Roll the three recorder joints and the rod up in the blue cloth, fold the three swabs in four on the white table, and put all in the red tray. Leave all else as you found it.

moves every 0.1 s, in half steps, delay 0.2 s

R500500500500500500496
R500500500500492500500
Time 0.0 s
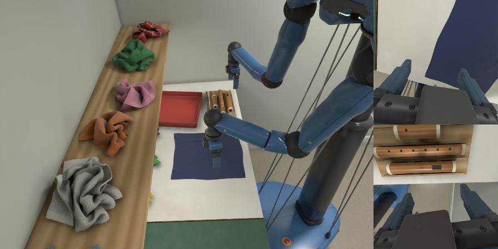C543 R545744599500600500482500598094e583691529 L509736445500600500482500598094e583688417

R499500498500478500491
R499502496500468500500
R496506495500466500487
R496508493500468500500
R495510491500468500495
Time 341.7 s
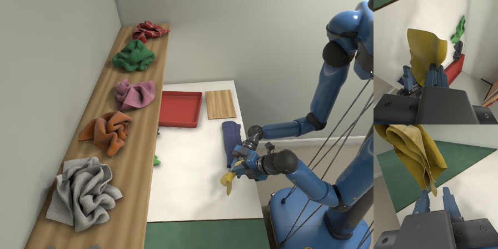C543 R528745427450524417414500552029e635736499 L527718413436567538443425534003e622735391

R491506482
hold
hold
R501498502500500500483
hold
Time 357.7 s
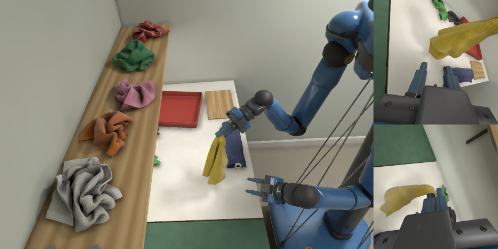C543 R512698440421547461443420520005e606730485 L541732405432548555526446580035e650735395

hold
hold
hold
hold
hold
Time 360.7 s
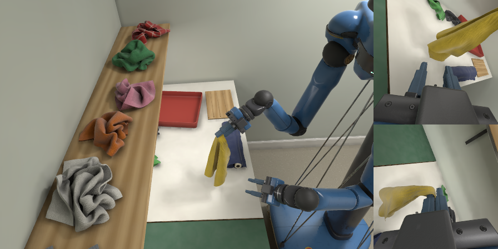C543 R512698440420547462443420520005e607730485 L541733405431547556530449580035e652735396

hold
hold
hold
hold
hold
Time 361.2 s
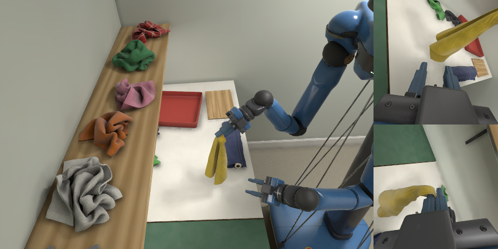C543 R512698440420547462443420520005e607730485 L541733405431547556530449580035e652735396

hold
hold
hold
hold
hold
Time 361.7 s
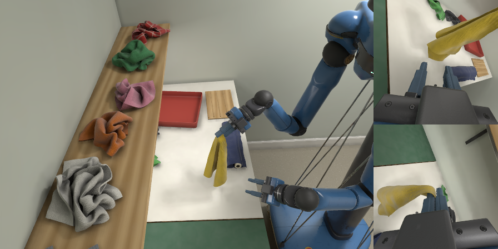C543 R512698440420547462444420520005e607730485 L541733405431547556530449580035e652735396

hold
hold
hold
hold
hold
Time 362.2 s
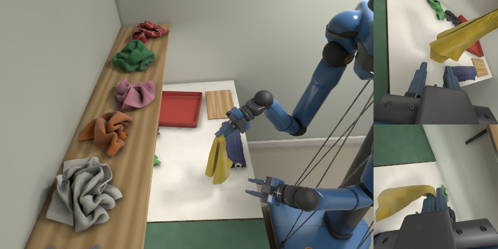C543 R512698440420547462444420520005e607730485 L541733405431547556530449580035e652735396

hold
hold
hold
hold
hold
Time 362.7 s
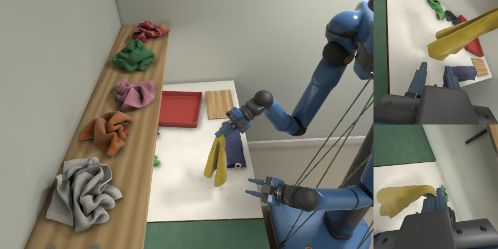C543 R512698440420547462444420520005e607730485 L541733405431547556530449580035e652735396

hold
hold
hold
hold
hold
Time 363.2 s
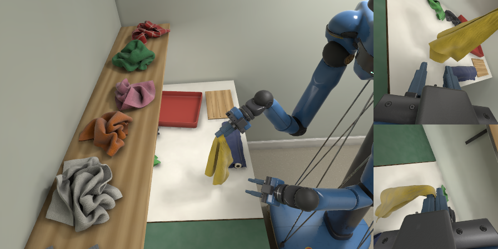C543 R512698440420547462443420520005e607730485 L541733405431547556530449580035e652735396

hold
hold
hold
hold
hold
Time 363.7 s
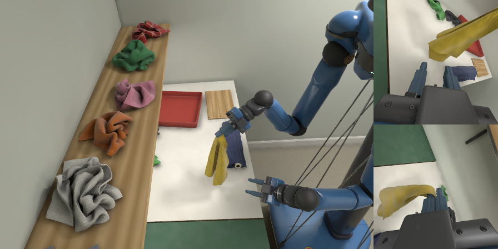C543 R512698440420547462443420520005e607730485 L541733405431547556530449580035e652735396

hold
hold
hold
R500500500492510494500 L501502504493502506503
R500498500482520489500 L502504506487502512504
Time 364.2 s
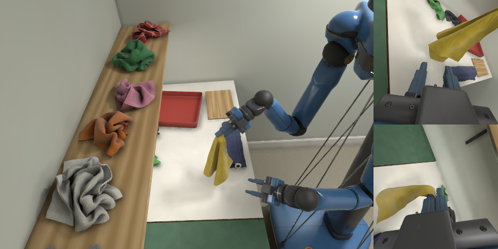C543 R512698440420547462443420520005e607730485 L541733405431547556530449580035e652735396

R500498500480522487500 L504506507487500514500
R500498500480522487500 L505510509488500516503
R498498501480522487500 L504514513488500516500
R498498501480524487500 L505514515487500514500
R498500501480524487500 L507516517487500514500
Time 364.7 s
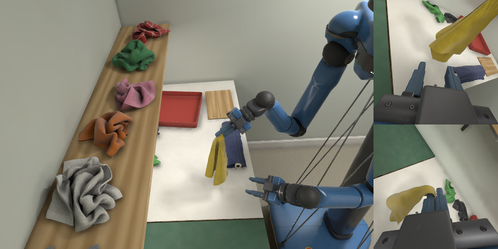C543 R512698440419549468441431543005e606730483 L542735407426544551537462585041e658734397

R496498501480522487500 L508518519487500514504
R496498501480522487500 L506518519487500514500
R498498501480522487500 L506518519487502514500
R498500501481522487500 L507518517489502514500
R496498501481524487500 L505514515489500514503
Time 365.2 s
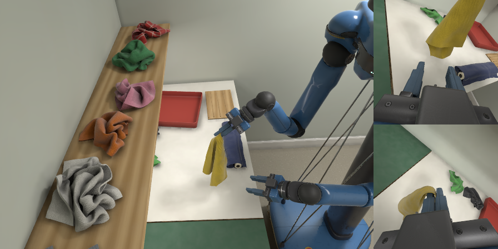C543 R511698440419554476446449568005e603728480 L543740412421539547541478588045e667731395

R496498501480524487500 L505512515487500514500
R496498501480522487500 L506512513487500514500
R496498501480522487500 L504508507487500514500
R496498501480522487500 L501504504489500514500
R496498501480522487500 L501502504494500508500
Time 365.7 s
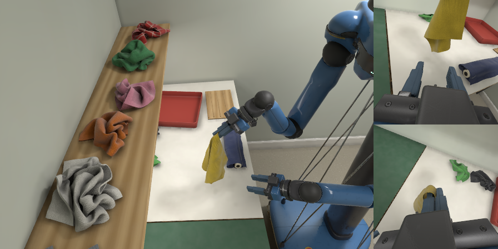C543 R510698441422560483459470586005e599725477 L545744416416534543543494590048e673729391

R496498501480524487500 L501502502497500503503
R496498501480524487500 L500500500
R498500501481522487500
R498498501480522489500
R498498501480522489500
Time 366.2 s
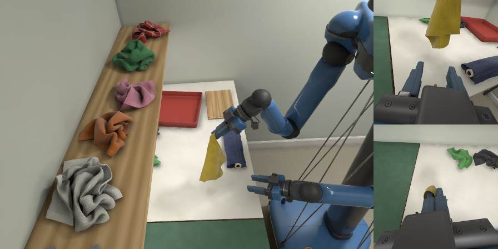C543 R508697441426567488479495598005e593722473 L545744417414531541544500590050e675728390

R498498501480522487500
R498498501480522487500
R501500502480522487500
R500498500481522487500
R500498500489514493500
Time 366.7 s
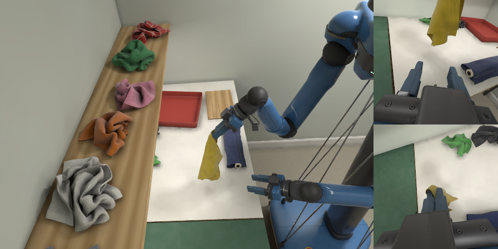C543 R508697441431572489499514599005e590719472 L545744417414531541544500590051e675728390

hold
hold
hold
hold
R500500500
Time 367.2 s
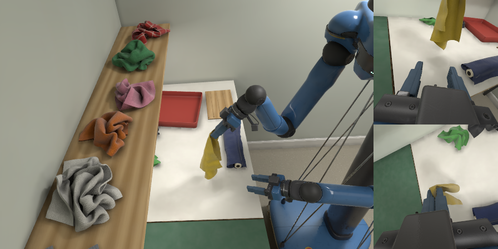C543 R508697441434574490508520598005e588718471 L545744417414531541544500590051e675728390

hold
hold
hold
hold
hold
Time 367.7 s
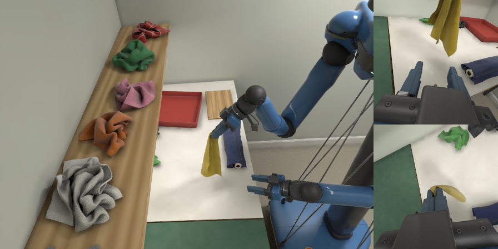C543 R508697441434574490508520598005e588718471 L545744417414531541544500590051e675728390

hold
hold
hold
hold
hold
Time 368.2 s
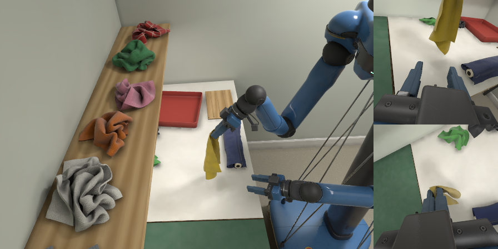C543 R508697441434574490508520598005e588718471 L545744417414531541544500590051e675728390

hold
hold
hold
hold
hold
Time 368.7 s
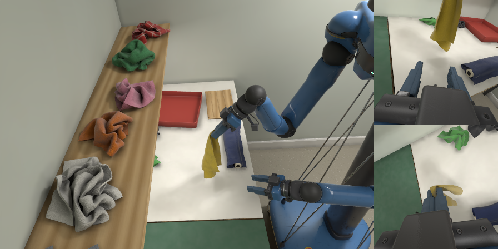C543 R508697441434574490508520598005e588718471 L545744417414531541544500590051e675728390

hold
hold
hold
hold
hold
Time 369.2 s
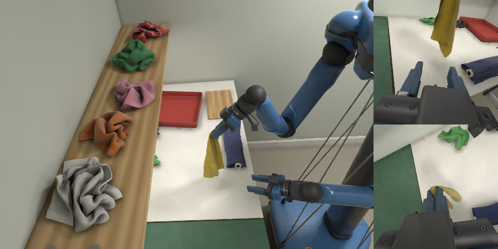C543 R508697441434574490508520598005e588718471 L545744417414531541544500590051e675728390

hold
hold
hold
hold
hold
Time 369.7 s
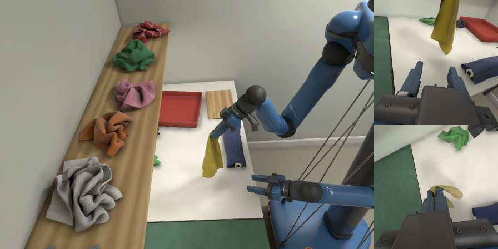C543 R508697441434574490508520598006e588718471 L545744417414531541544500590051e675728390

hold
hold
hold
hold
hold
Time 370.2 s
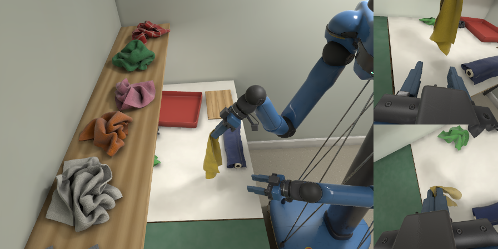C543 R508697441434574490508520598006e588718471 L545744417414531541544500590051e675728390

hold
hold
hold
hold
hold
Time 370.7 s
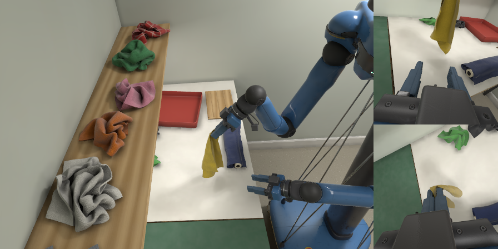C543 R508697441434574490508520598006e588718471 L545744417414531541544500590051e675728390

hold
hold
hold
hold
hold
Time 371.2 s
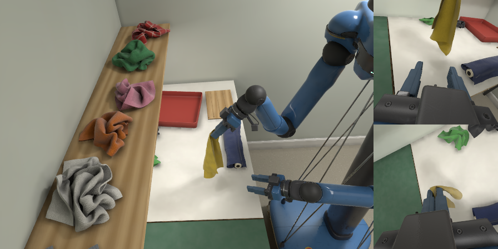C543 R508697441434574490508520598006e588718471 L545744417414531541544500590051e675728390

hold
hold
hold
hold
hold
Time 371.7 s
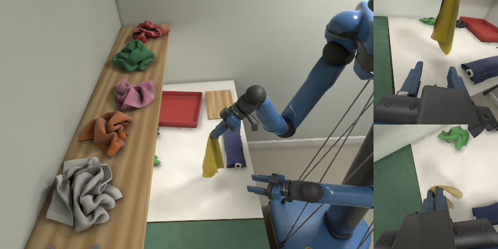C543 R508697441434574490508520598005e588718471 L545744417414531541544500590051e675728390

hold
hold
hold
hold
hold
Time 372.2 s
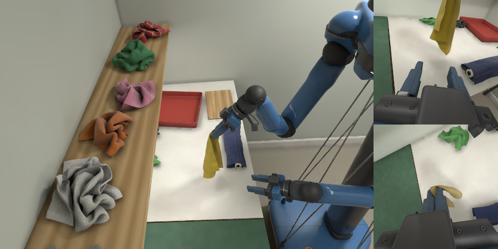C543 R508697441434574490508520598005e588718471 L545744417414531541544500590051e675728390

hold
hold
hold
hold
hold
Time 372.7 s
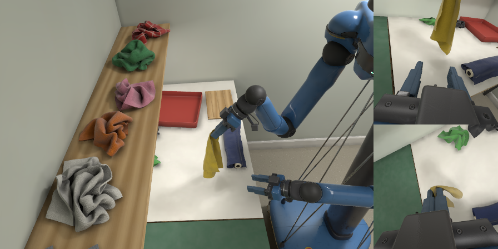C543 R508697441434574490508520598005e588718471 L545744417414531541544500590051e675728390

hold
hold
hold
hold
hold
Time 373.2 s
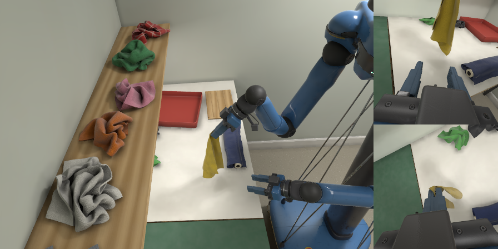C543 R508697441434574490508520598002e588718471 L545744417414531541544500590051e675728390

hold
hold
hold
hold
hold
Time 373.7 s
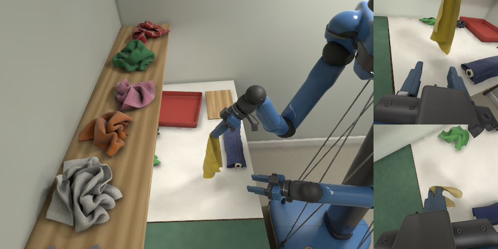C543 R508697441434574490508520598002e588718471 L545744417414531541544500590051e675728390

hold
hold
hold
hold
hold
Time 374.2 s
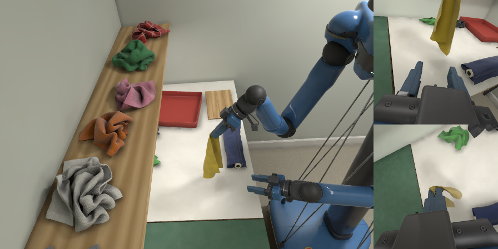C543 R508697441434574490508520598002e588718471 L545744417414531541544500590051e675728390

L490502509500498500497
L479504521501496502494
L465504535501494502500
L454506549502492501491
L446506558502494501500
L443508561501494502497
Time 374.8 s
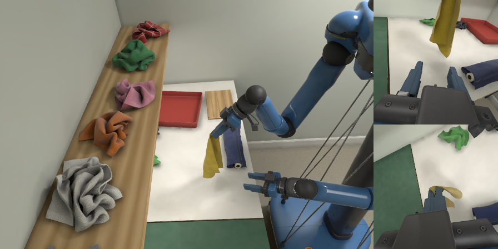C543 R508697441434574490508520598002e588718471 L540745421413530539541500591048e670730386

L444508558501494502500
L449506555501494502497
L462504540501494502500
L476502526500494500500
L491500511500496500500
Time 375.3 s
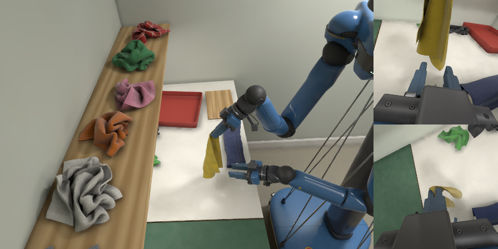C543 R508697441434574490508520598002e588718471 L525747437410528534535500593036e651735385

L499500502
hold
hold
L485504505
L468510512
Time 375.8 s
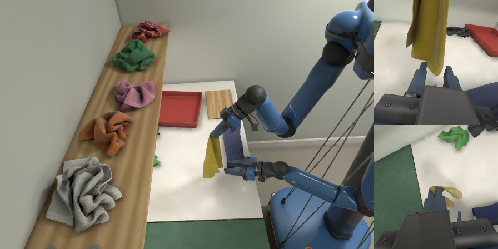C543 R508697441434574490508520598002e588718471 L522748441409527531533500594036e646736386

L462512513
L465510510
L479504506
hold
hold
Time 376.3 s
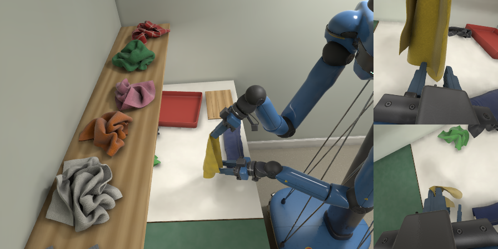C543 R508697441434574490508520598002e588718471 L514750443409527531533500594036e640736390

L502500499500500500478
hold
hold
hold
hold
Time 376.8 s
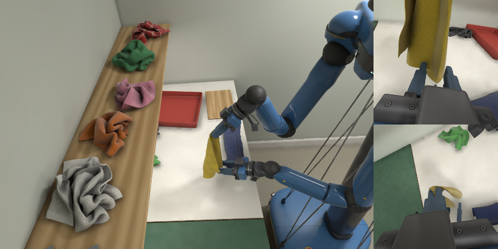C543 R508697441434574490508520598002e588718471 L513750444409527531533500594036e639736390

hold
L502498499500500500486
hold
L504498499
hold
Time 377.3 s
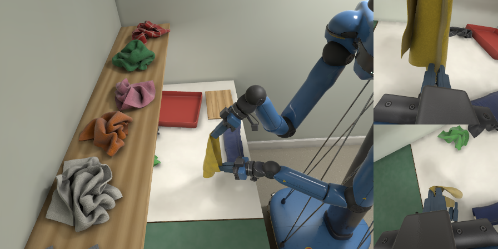C543 R508697441434574490508520598002e588718471 L513750444409527531533500594002e639736390

hold
hold
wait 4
R503500503489510497500 L503496495489504499500
R506502505478518496500 L504492486480510497500
R511504509476520497500 L510488476476512497500
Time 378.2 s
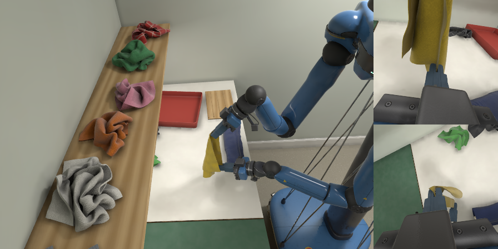C543 R508697441434574490508520598002e588718471 L514750443409528531533500594002e639736390

R518506511478520496500 L513482465476512497500
R523508514478522496500 L517476458476512497500
R523508514476522497500 L519470453474514497500
R525510515476520497500 L520468448474514497500
R526510517476520497500 L519468444476512497500
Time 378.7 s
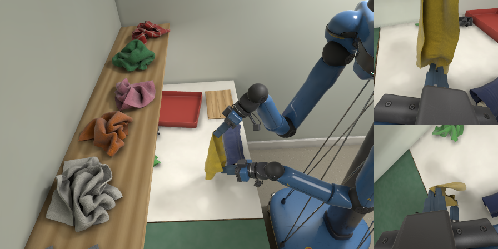C543 R512699444434574486529541586002e592721475 L517745434414538534544521587002e643736389

R526512517478522496500 L519468444476512497500
R525514514478522496500 L520466448474512497500
R524512510476520497500 L519468453474512497500
R523512506476520497500 L516468456476512497500
R522512504478518496500 L515468460477514499500
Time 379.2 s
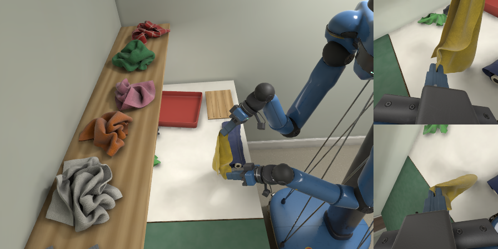C543 R519702448433573484545556570002e597725478 L522737421419548535554537576002e644736390

R521514502480516495500 L515468464476518503500
R521516500479516494500 L515466466476522505500
R521518500479516494500 L516462464476522505500
R521518500480518495500 L516460464474520504500
R521520500480518495500 L515462466474520504500
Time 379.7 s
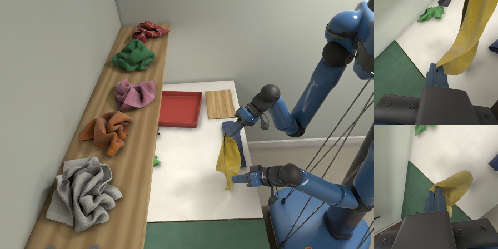C543 R525706449433572480557567547002e604729482 L527728410425555536564553556002e640736391

R520518503478516496500 L514462471476522505500
R518518503478516496500 L515464473476522505500
R515516502477516494500 L512470476476520503500
R513514500479516494500 L508474479476520503500
R508508500480516495500 L506482486476522505500
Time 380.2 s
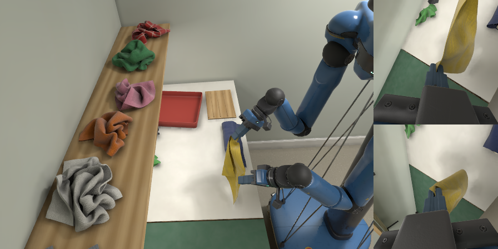C543 R530711449433570476566572523002e613733487 L532718401429560537570566527002e631736390

R506506498480516495500 L503488491478520504500
L503494495488512501500
L502498499496504499500
R501500502500500500500
hold
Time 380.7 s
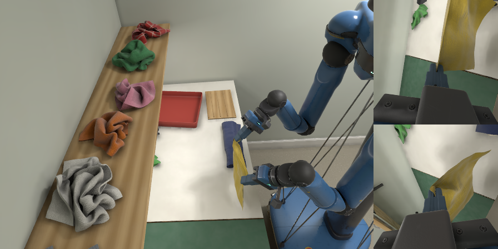C543 R532713449432568473571571501002e618734489 L533713397434565537571571501002e623735388

hold
hold
hold
hold
hold
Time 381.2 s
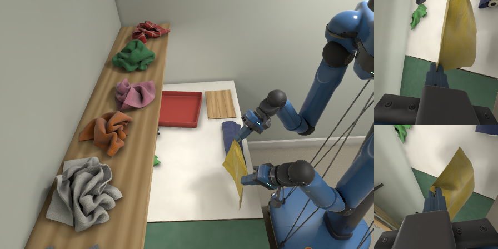C543 R532713449432568473571571501002e618734489 L533713397434566536571570501002e623735388

hold
hold
hold
hold
hold
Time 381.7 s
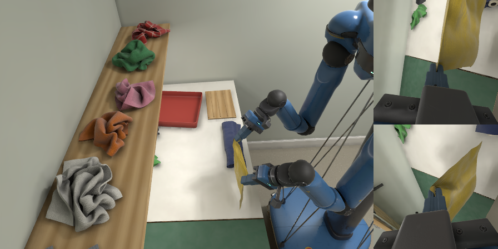C543 R532713449432568473571571502002e618734489 L533713397434566536571570501002e623735388

hold
hold
hold
hold
hold
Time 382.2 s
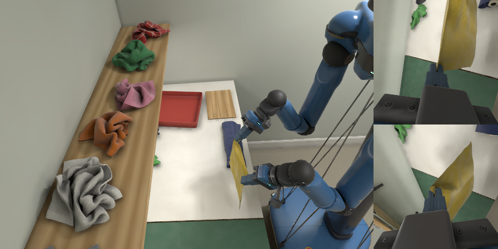C543 R532713449432568473571571502002e618734489 L533713397434566536571570501002e623735388

hold
hold
hold
hold
hold
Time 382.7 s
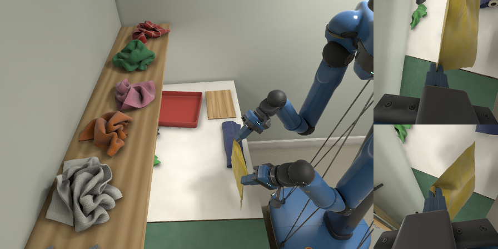C543 R532713449432568473571571502002e618734489 L533713397434566536571570501002e623735388

hold
hold
hold
hold
hold
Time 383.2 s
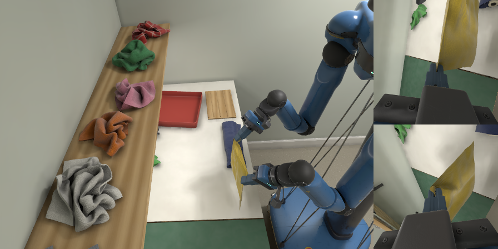C543 R532713449432568473571571502002e618734489 L533713397434566536571570501002e623735388

hold
R498508501499500498500 L499508498499498498500
R496518501497498497500 L498518499497498497500
R494526502496498495500 L494526500497498497500
R492532502496498495500 L492532500496496495500
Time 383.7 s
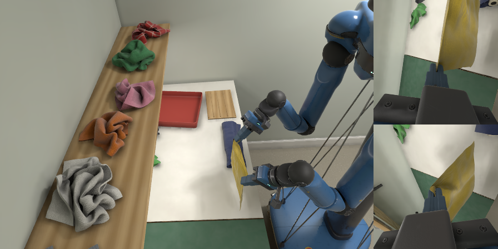C543 R532715449433569472572570501002e618734490 L533715397434567536572570502002e623735388

R488536501496498493500 L487536500498498492500
R482538501497498490500 L481538499497498490500
R473540500497496490500 L473538500497498490500
R466542499497496490500 L466540499497498490500
R463542501497498488500 L462542499497498490500
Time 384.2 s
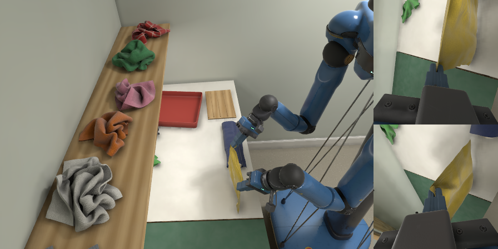C543 R527725449440573467577564501002e619734492 L528725397439572532577564501002e624735389

R460542499497498488500 L462542499497498488500
R460540499497498490500 L462540499499498488500
R461540501499498490500 L460542497497498490500
R458542500499498490500 L456542498497498490500
R454542499497500490500 L456542500497498490500
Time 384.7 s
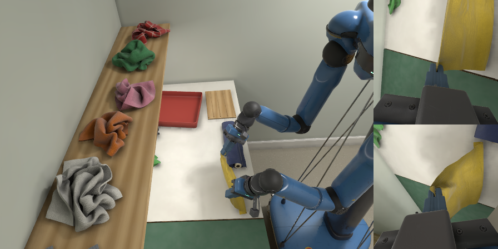C543 R517736449448577464582557501002e614733492 L518736397446579530583556502002e617734388

R454542499499500490500 L454540499497498490500
R454540499499500490500 L454540499497498490500
R456536500497500490500 L456536498497498490500
R456532500498498492500 L458532500497498490500
R458530500500498492500 L458530500497498490500
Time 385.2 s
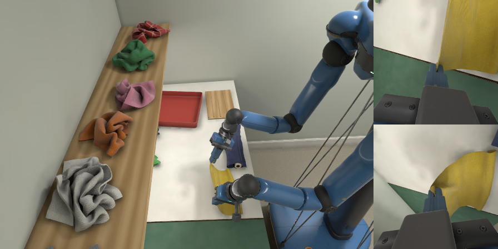C543 R505748449456582463588548501002e604730490 L505748397453584527588548501002e607731388

R458528500500500492500 L456528498498498492500
R456528498500500492500 L456528498498500492500
R454528499502500493500 L454526499498500492500
R454526499502502493500 L456524498500498492500
R456522500500502492500 L458524498500498492500
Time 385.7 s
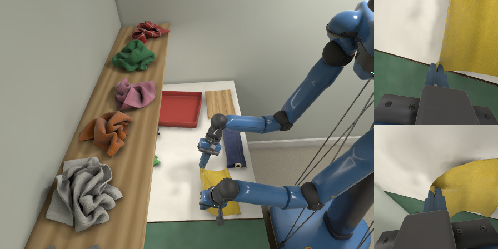C543 R491757449464585462592540502002e589723488 L492757397461589524592540501002e592724388

R463520501500500492500 L462520499498500492500
R471516500500500492500 L468516499498500492500
R479510498500500492500 L477512500498498492500
R485506500500500494500 L485506500498498494500
R494502500501500496500 L496502499499500496500
